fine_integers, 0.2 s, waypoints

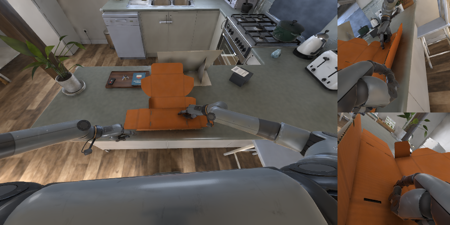R 492 -158 -3, 11 18 -98, 51 84 21, 0, tips 35 77 94, 30 110 120, 6 40 65, -13 37 59. L 357 235 30, -2 -18 -98, -44 88 -16, 0, tips 35 -77 94, 29 -109 121, 6 -40 65, -13 -37 59. Base. Head -4 57. Camera 116 -5 650, 54 -4 -84, -7 -100 0
49150,-15845,-259,8280,29561,3122,0,3470,7745,9433,2955,11019,12031,560,4022,6489,-1298,3712,5946,35726,23531,3013,6908,-29881,2688,0,3515,-7733,9450,2946,-10949,12108,560,-4028,6464,-1299,-3723,5928,0,0,0,-655,9997

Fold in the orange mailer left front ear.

48935,-16108,-1303,8255,29773,2519,0,3465,7738,9431,2860,9963,12386,560,4007,6506,-1276,3716,5937,38616,21841,3603,6902,-29800,2642,0,3525,-7750,9397,2962,-10996,12025,560,-4043,6490,-1320,-3724,5920,-4,0,0,-653,9996
